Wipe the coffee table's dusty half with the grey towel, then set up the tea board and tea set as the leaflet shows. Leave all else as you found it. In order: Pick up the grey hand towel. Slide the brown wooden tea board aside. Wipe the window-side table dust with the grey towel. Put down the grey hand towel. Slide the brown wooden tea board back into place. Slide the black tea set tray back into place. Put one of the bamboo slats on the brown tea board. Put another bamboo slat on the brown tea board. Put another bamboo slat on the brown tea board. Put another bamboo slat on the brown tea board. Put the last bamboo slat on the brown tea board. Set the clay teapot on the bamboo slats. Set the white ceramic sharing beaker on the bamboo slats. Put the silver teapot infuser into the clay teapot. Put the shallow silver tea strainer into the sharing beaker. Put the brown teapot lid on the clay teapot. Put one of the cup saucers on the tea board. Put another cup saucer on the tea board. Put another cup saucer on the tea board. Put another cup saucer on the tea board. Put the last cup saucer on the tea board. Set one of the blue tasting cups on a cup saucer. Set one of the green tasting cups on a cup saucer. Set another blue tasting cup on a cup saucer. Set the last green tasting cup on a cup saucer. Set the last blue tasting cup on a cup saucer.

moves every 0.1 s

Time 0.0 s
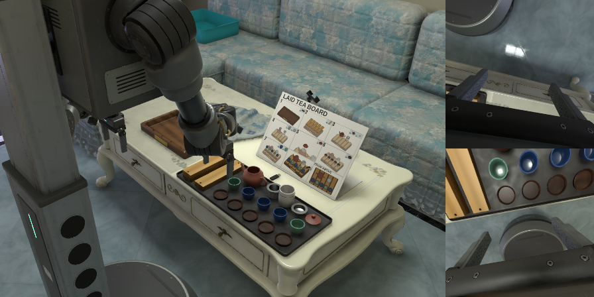C533 R495725555500600500570500429110e489647483 L398720588500600500430500572110e377657515

hold
hold
Re508496504
Re513494506
Re514493507
hold
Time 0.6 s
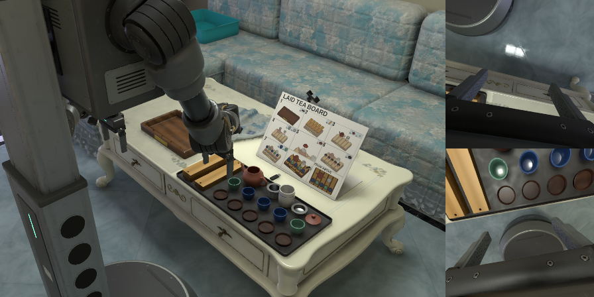C533 R495725555500600500570500429110e493645485 L398721588500600500430500572110e377657515

hold
hold
hold
B500500498
B500500494
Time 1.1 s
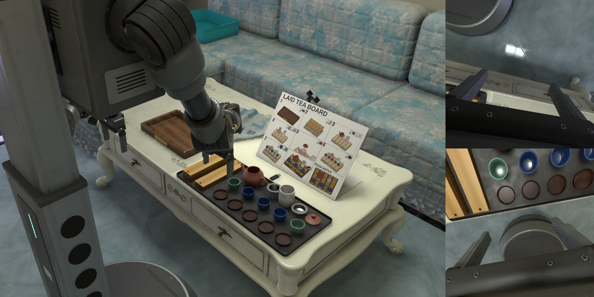C533 R495725555500600500570500428110e493645485 L398720588500600500430500572110e377657515

B500500487
B500500481
B500500475
B500500469
R501500499 L501500500 B500500463
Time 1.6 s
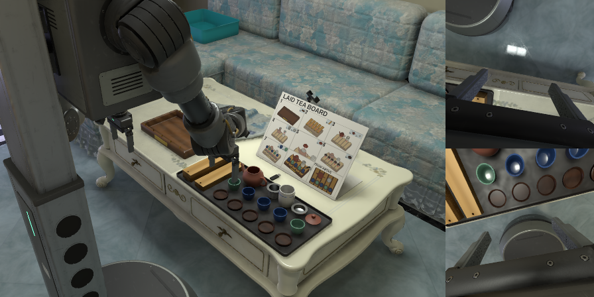C533 R501725549500600500564500423110e494645480 L407720589500600500436500577110e381657518

B500500458
B500500453
B500500447
B500500442
B500500438
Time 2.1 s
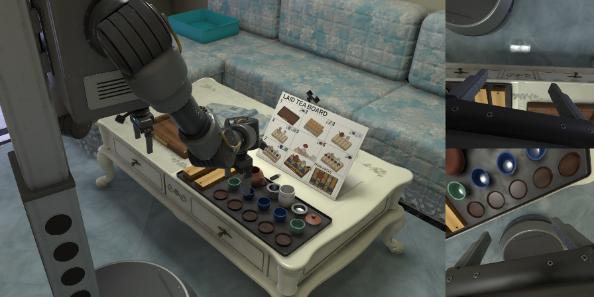C533 R513725532500600500550500413110e493645465 L428721589500600500450500587110e389657523

B500500435
B500500430
B500500426
R500500499 L501499499 B500500424
B500500420
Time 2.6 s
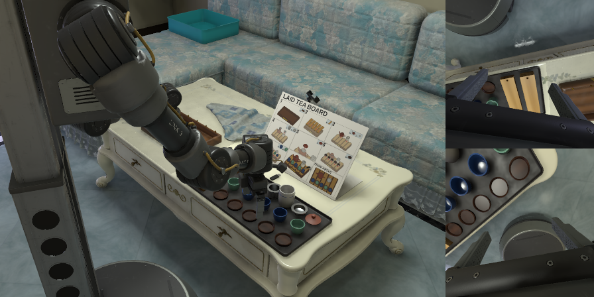C533 R524725505500600500526500403110e488645445 L456720581500600500474500597110e402657528

B500500417
L500500500 B500500416
B500500415
B500500412
B500500411
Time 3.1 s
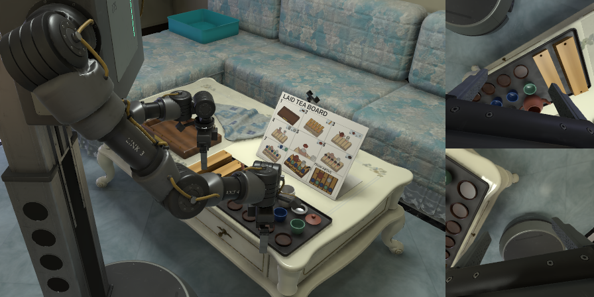C533 R528725470500600500495500400110e476645424 L487720563500600500505500600110e419657529

B500500410
B500500410
B500500411
B500500412
B500500413
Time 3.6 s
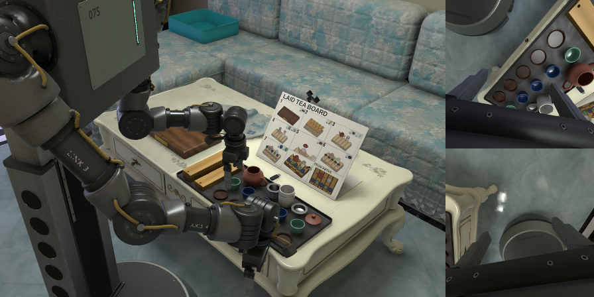C533 R520725433500600500463500407110e456645407 L511720535500600500537500593110e436657525

B500500415
B500500417
B500500420
B500500423
B500500427
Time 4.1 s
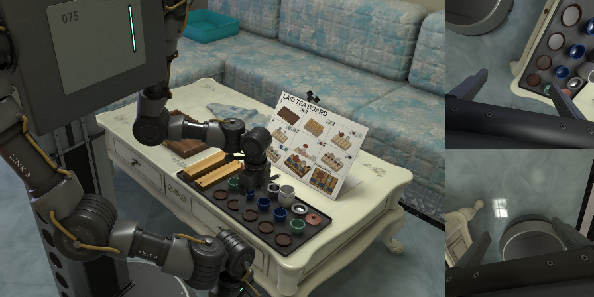C533 R503725404500600500438500422110e434645397 L525720504500600500563500578110e450657516

B500500429
B500500434
B500500438
B500500442
B500500447
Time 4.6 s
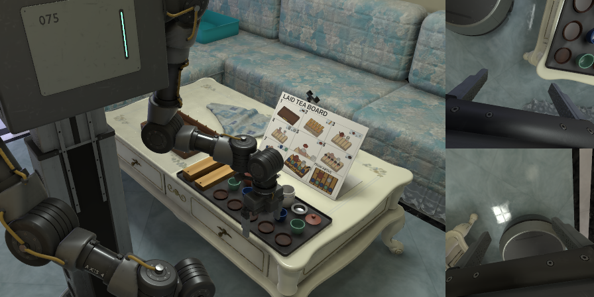C533 R484725385500600500421500439110e415645395 L528720477500600500579500561110e459657507

L500500501 B500500452
B500500458
B500500463
R501500500 B500500470
B500500475
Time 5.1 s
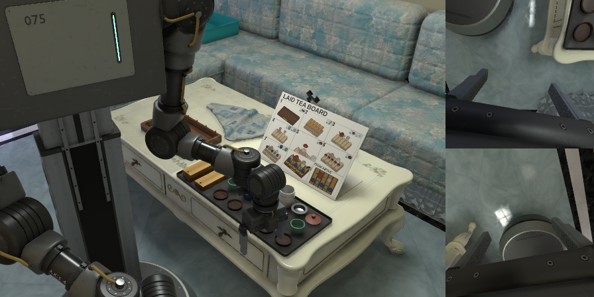C533 R469725375500600500413500452110e403645396 L527720460500600500588500548110e463657500

R501499501 B500500481
L500500501 B500500486
B500500493
R501500500 B498500498
B493500500
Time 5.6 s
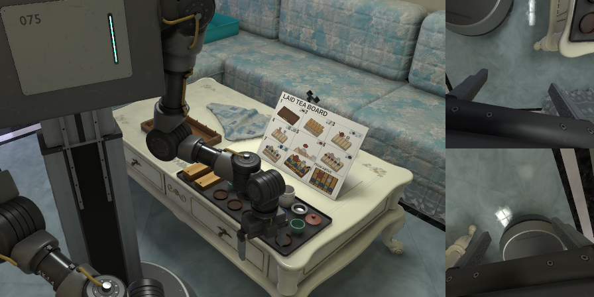C533 R465725373500600500411500455110e400645396 L526720455500600500590500545110e463657498

B486500501
B477500501
B469500501
B462500500
B456500500
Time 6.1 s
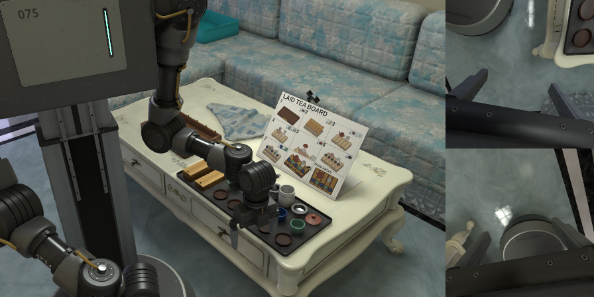C533 R460725385500600500411500455110e394644408 L521720467500600500589500545110e458657509

B450500500
B443500500
R499499501 B439500500
B435500500
B431500501
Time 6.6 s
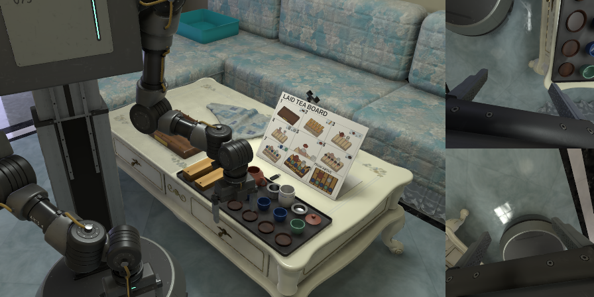C533 R446725412500600500411500455110e380645435 L507720494500600500589500545110e444657536

B429500501
B427500501
B426500500
B425500500
B426500500
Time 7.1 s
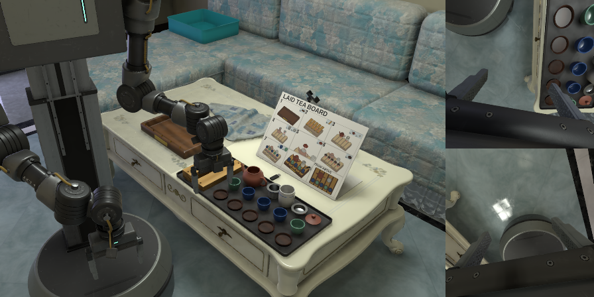C533 R429725446500600500411500455110e363645469 L490720529500600500589500545110e427657571

B428500500
B431500500
B435500501
B439500501
B444500500
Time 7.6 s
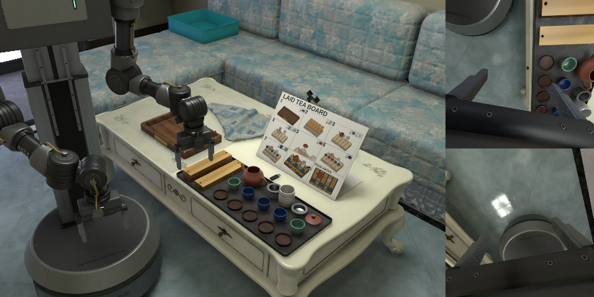C533 R414725478500600500411500455110e348645501 L474720561500600500589500545110e411657603

B450500500
B457500500
B463500500
B470500500
B477500500
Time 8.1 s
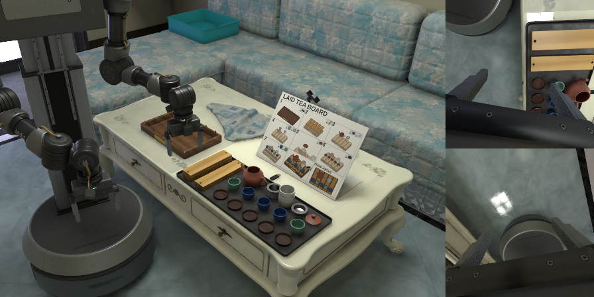C533 R404725498500600500411500455110e338645521 L464720580500600500589500545110e401657622

B486500500
B494500501
B499500506
B500500515
B500500527
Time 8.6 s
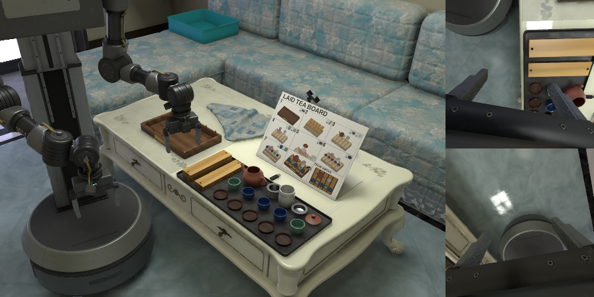C533 R404725502500600500412500453110e337645524 L463720585500600500588500547110e399657626

L500500502 B500500539
R501499501 L500500502 B500500550
B500500559
L500500500 B501500567
R500500501 L500500501 B501500574
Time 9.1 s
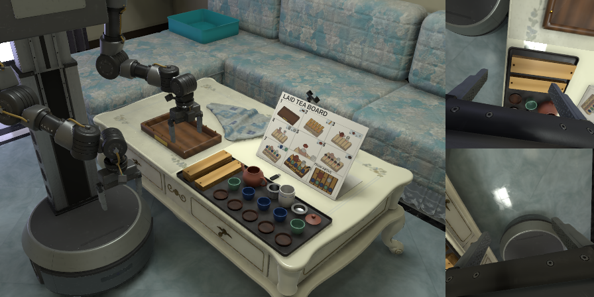C533 R422725514500600500422500438110e353644523 L464720607500600500578500562110e394657635

B500500578
B499500579
B500500581
R500500500 B500500580
B500500577
